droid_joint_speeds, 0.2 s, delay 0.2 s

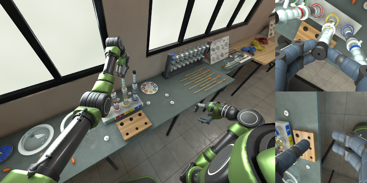R joints 59 4 134 67 -105 137, 388 -432 1108, 36 17 -92, -84 -37 -40, 34, tips 0 -26 145, 12 25 147, -12 25 146. L joints -19 65 50 13 -88 157, 748 -29 1180, -13 12 -98, 70 -69 -18, 13, tips 0 16 143, 12 -15 146, -12 -15 146. Torso joints 687. Base. Camera 113 -17 1691, 66 -12 -74, -18 -98 0

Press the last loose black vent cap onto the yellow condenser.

[-0.01, 0.01, -0.01, -0.01, 0.01, 0.00, 0.73, 0.000, 0.000, 0.000, 0.000, 0.000, 0.000, 0.000, 0.000, 0.000, 0.00, -0.01, -0.05, 0.00, 0.06, -0.01, 1.00, 0.000, 0.000, 0.000, 0.000, 0.000, 0.000, 0.000, 0.000, 0.000, -0.001, 0.000, 0.000, 0.00]
